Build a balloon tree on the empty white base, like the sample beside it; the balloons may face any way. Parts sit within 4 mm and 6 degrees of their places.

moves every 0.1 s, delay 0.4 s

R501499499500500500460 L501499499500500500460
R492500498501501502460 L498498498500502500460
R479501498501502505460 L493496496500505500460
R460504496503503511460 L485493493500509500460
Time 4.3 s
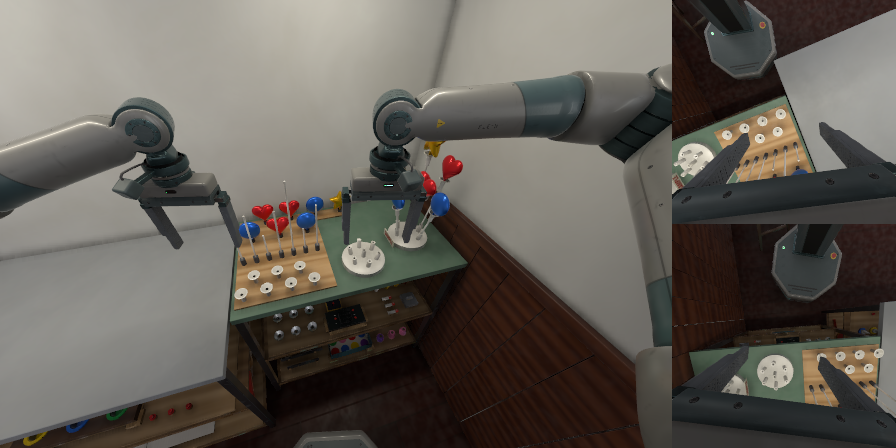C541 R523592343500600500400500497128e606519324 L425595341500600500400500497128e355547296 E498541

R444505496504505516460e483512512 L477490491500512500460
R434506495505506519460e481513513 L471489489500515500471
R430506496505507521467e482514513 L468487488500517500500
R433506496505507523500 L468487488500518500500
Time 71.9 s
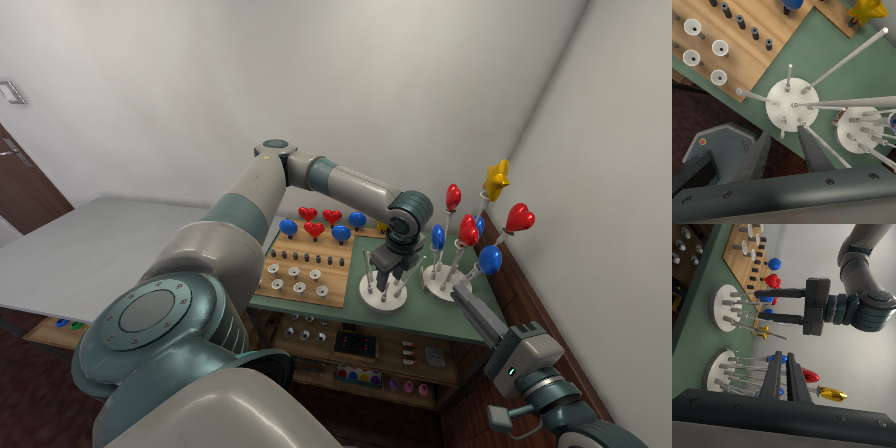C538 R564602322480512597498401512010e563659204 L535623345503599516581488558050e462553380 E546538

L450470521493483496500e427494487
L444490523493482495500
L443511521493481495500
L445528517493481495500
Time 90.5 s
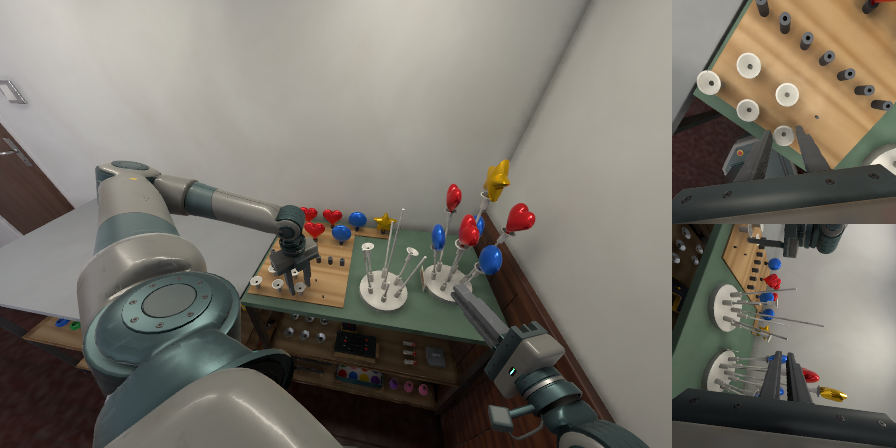C538 R565602322480512597498401512010e564659204 L470653359500600500582500558044e390557354 E546538

hold
L500499499500500500497
hold
hold
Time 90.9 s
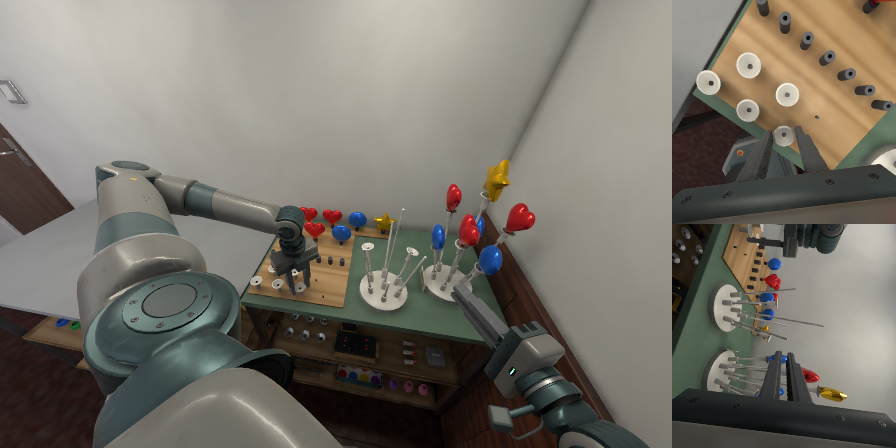C538 R565602322480512597498401512010e564659204 L470653359500600500582500558040e390557354 E546538

L500493499
L501481499501501500500
L506466500
L514453502502503500500
L523445503502504500500
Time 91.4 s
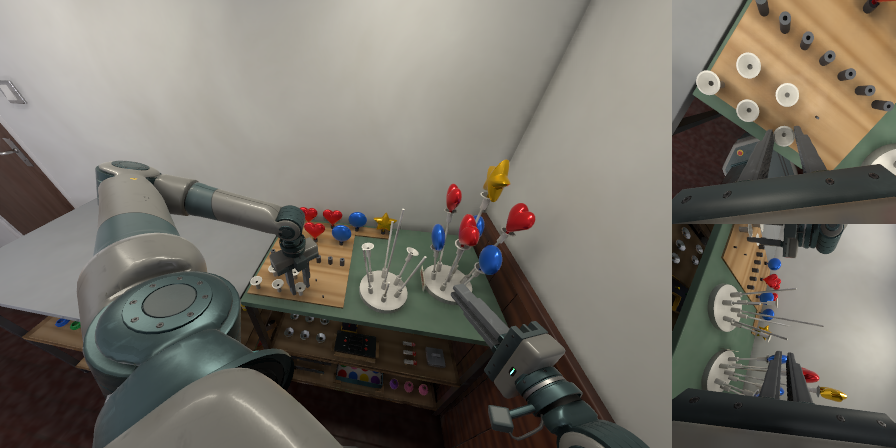C538 R565602322480512597498401512010e564659204 L470653359500600500582500558037e390557354 E546538

L531441505503506500500
L536440505503507500500
Re500500501 L539441504504507501500e538491528
L542443503504507501500
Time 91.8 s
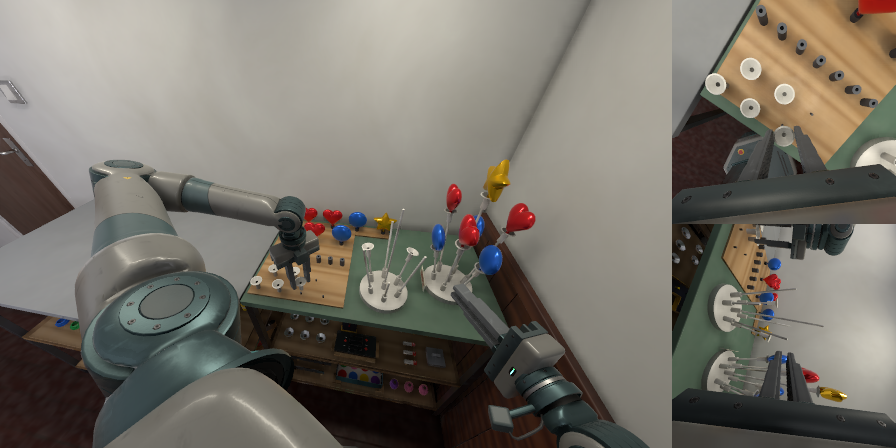C538 R565602322480512597498401512010e564659204 L473641360500600501583499556037e391556354 E546538

L545443502505508501500
L549443501505509500500
L550449499505509500500
L553455496504508500500
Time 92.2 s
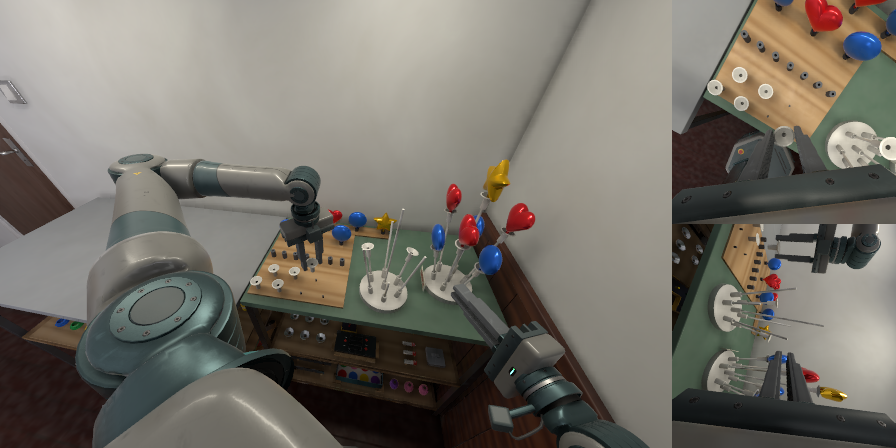C538 R565602322480512597498401512010e564659204 L484622362500600505587497550037e401554362 E546538

L557460492504508500500
L560471485504508500500e569478520
L561485477505508500500e572480516
L557504470505508500500
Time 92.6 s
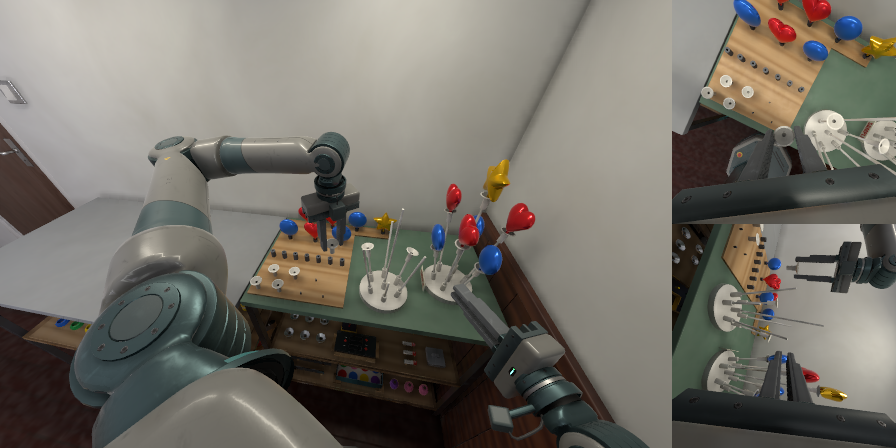C538 R565602322480512597498401512010e564659204 L501604363501599510591495540037e421547372 E546538

L549521464504508499500
L537536462503507499500
L526545463503506499500
L516546470503505499500
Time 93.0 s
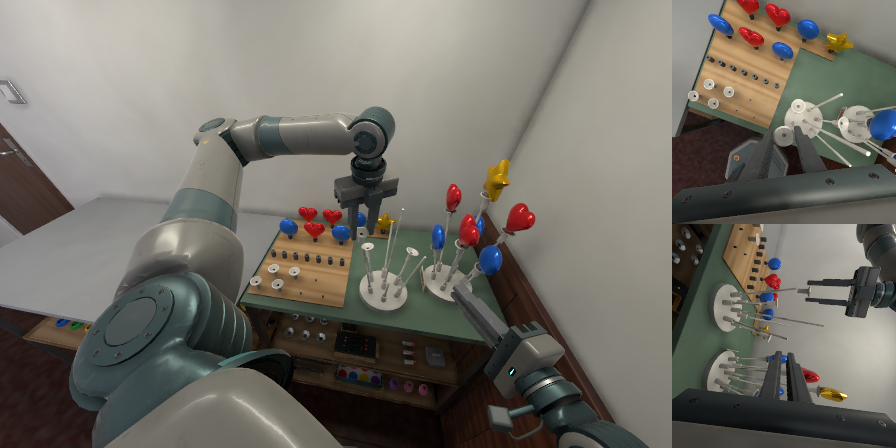C538 R564602322480512597498401512010e563659204 L521595358501599515595494531037e445540378 E546538

L509540480
L504527490501502500500
L501514496500501500500
hold
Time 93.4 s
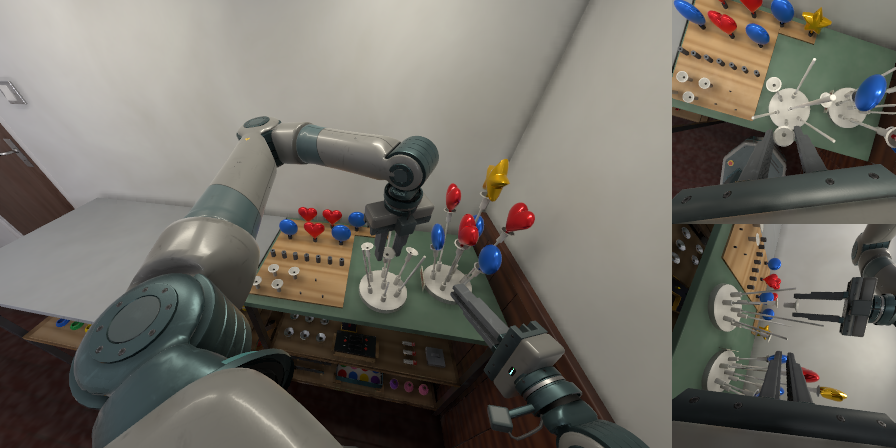C538 R564602322480512597498401512010e563659204 L533607346503598519597492523037e463545380 E546538

hold
hold
hold
L500503500
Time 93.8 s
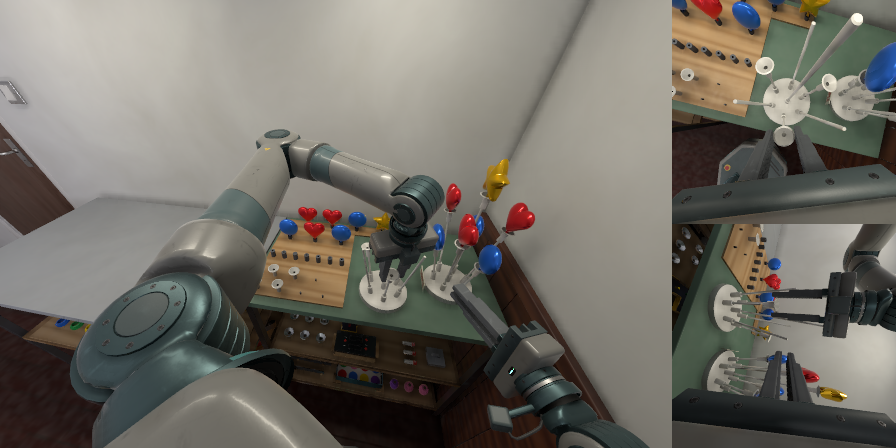C538 R564602322480512597498401512010e563659204 L535616342504598521598492521037e466550380 E546538

L500507501
L500509502
L500509502
L500510501
L500511501
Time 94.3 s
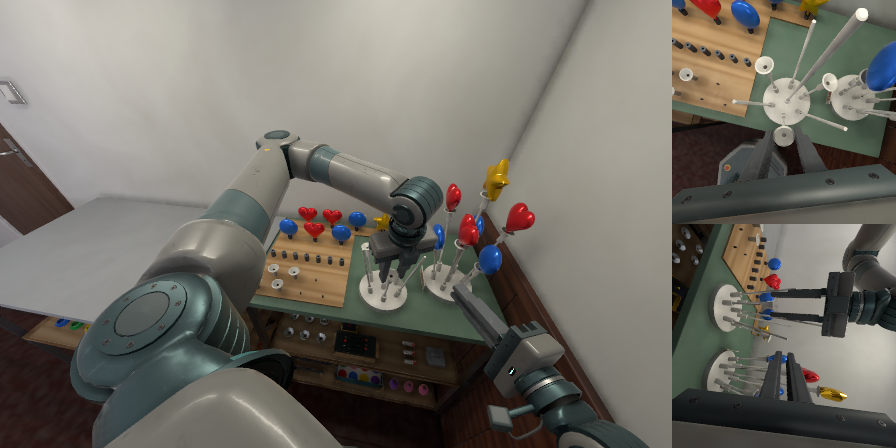C538 R564602322480512597498401512010e563659204 L535617343504598520598492521037e466550380 E546538

L500508500
hold
hold
hold
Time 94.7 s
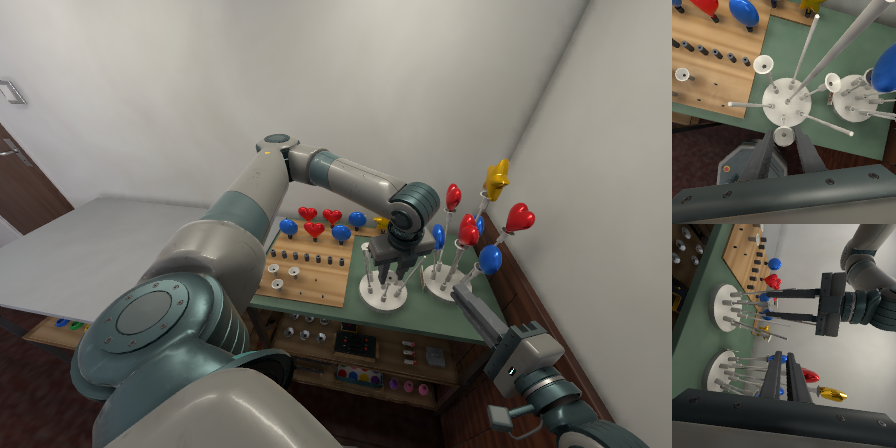C538 R564602322480512597498401512010e563659204 L535621343504598520598492521037e465553380 E546538

L500499499500500500517
hold
hold
hold
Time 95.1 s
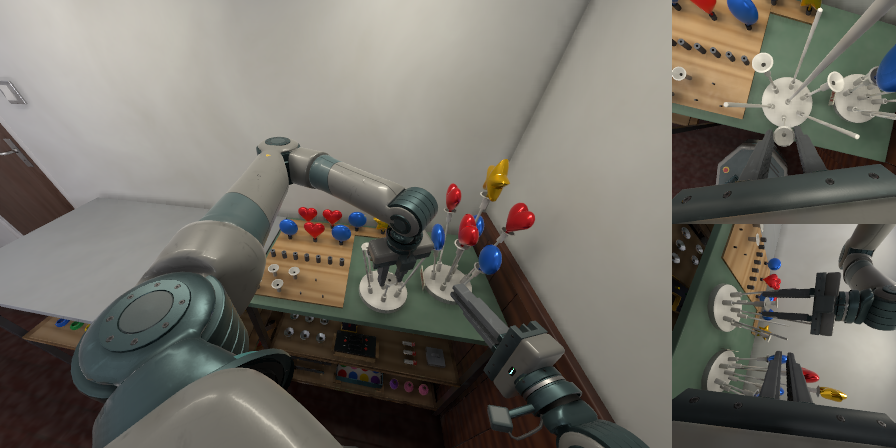C538 R564602322480512597498401512010e563659204 L535622344504598520598492521037e465553380 E546538

L500493497
L499482495
L493468496e495478499
L483456499499501500500
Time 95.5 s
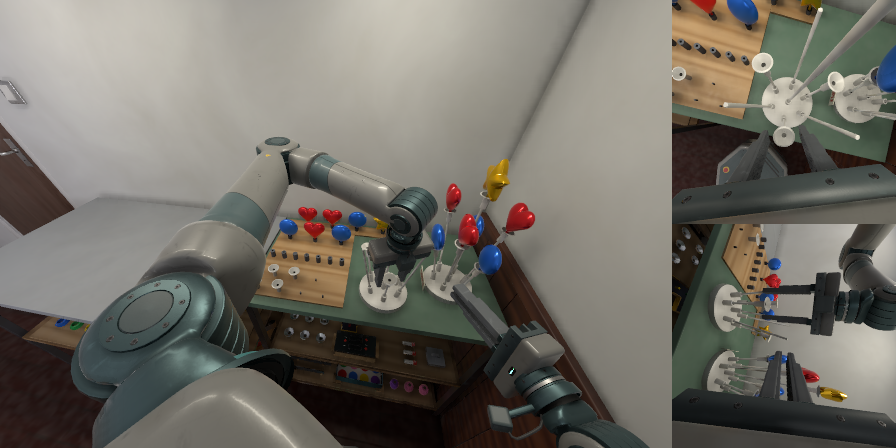C538 R564602322480512597498401512010e563659204 L535622344504598520598492521054e465553380 E546538

L470451505498501501500
L459452511497502501500
L450461517496502501500
L444472521496502501500
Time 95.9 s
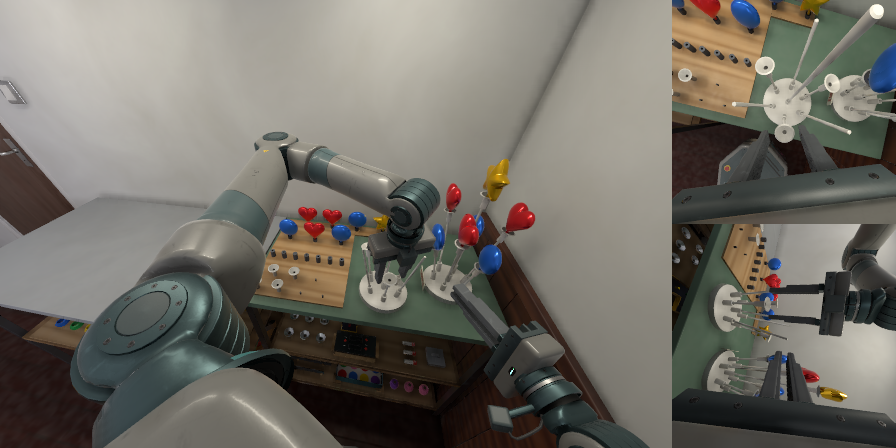C538 R564602322480512597498401512010e563659204 L533614343504598520598492520054e463547380 E546538

L440486524496502501500
L439499526496503502500
L441511527496503502500
L443522527496503502500
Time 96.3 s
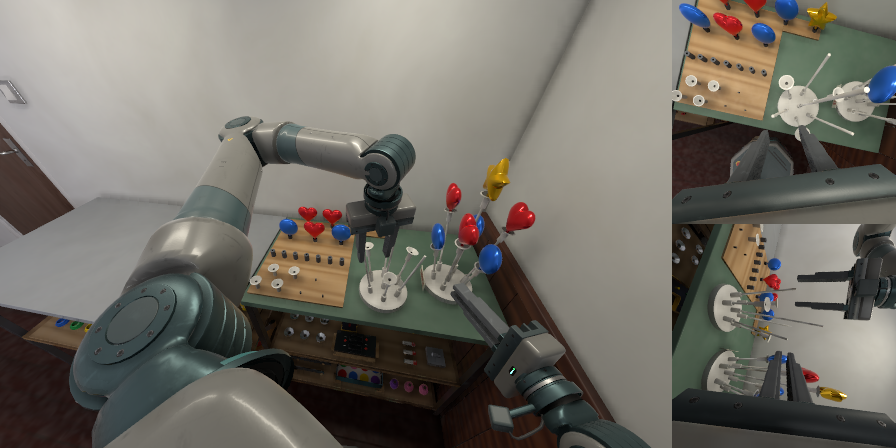C538 R564602322479512597498401512010e563659205 L518599349504599516598493518054e441542378 E546538

L446530526496502502500
L448536524497502502500
L451541523497503502500
L454545522497503501500
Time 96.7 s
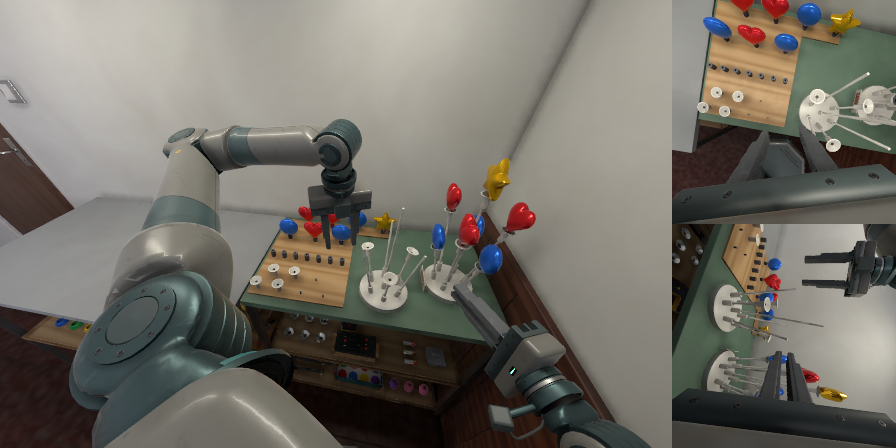C538 R565602322480512597498401512010e564659204 L498602358503599510599495515054e414548370 E546538

L457548521497503501500
L460550519497502501500
L463552517497502501500
L468553515498502501500
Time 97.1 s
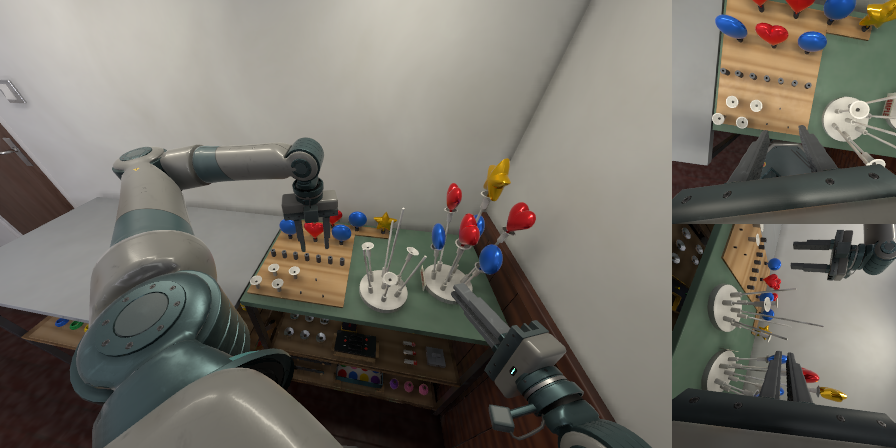C538 R565602322480512597498401512010e564659204 L481616367501600506599498512054e396554358 E546538

L474549512498501501500
L483541507
L492527503
L497514500
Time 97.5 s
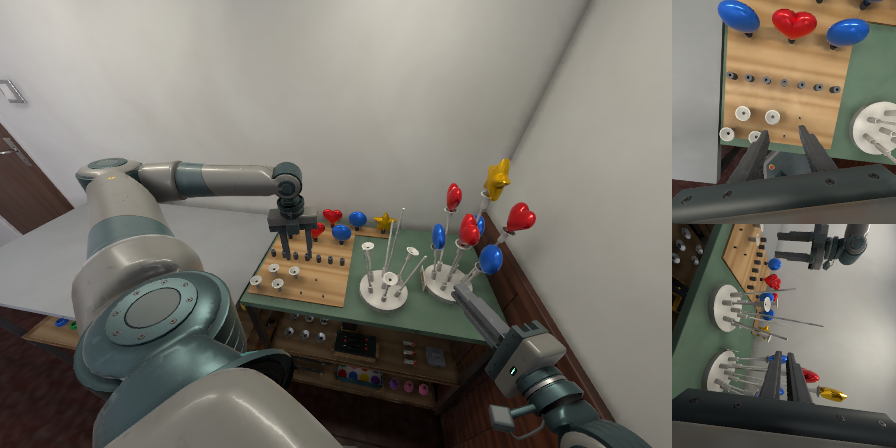C538 R565602322480512597498401512010e564659204 L468634373501600501600499510054e387555350 E546538

hold
hold
hold
L501506499500501500490
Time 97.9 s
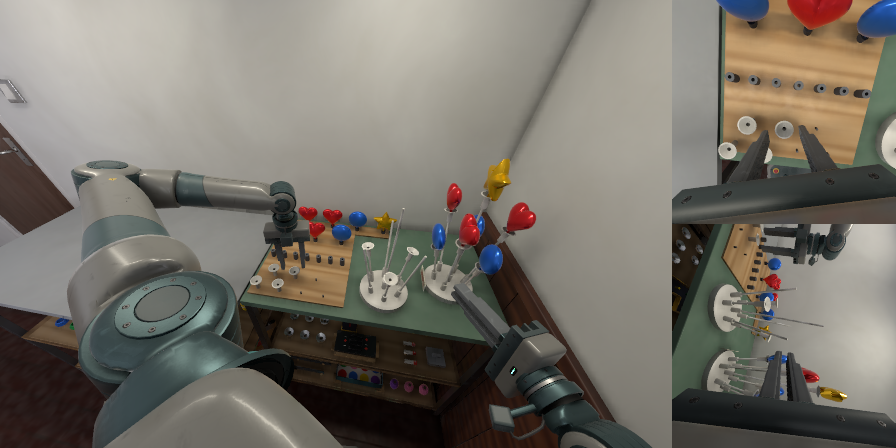C538 R565602322480512597498401512010e564659204 L464645376500600500600500509054e386555350 E546538

L502513500
L502518499
L501516499
L500510498
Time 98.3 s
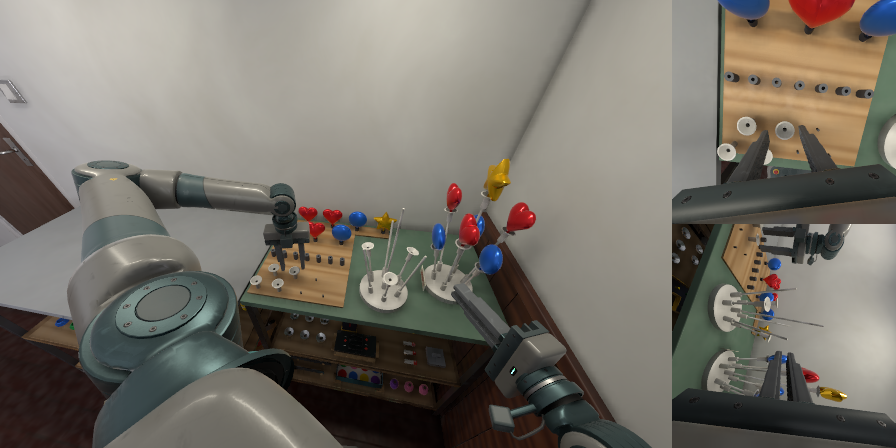C538 R565602322480512597498401512010e564659204 L463646376500600500600500509044e386555350 E546538

hold
L500500499
hold
hold
